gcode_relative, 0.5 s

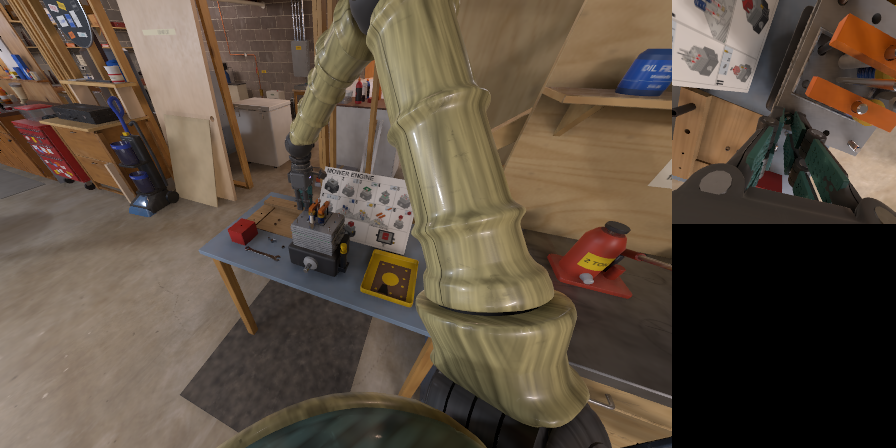R 794 -328 215, 0 0 -100, -67 74 0, 12. Base. Head -32 38. Camera 123 -46 683, 67 -42 -62, -53 -85 0

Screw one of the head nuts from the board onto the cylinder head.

G91 G1 X2.5 Y-3.1 Z-0.1 A0.0 B0.0 C-15.5 S2.4
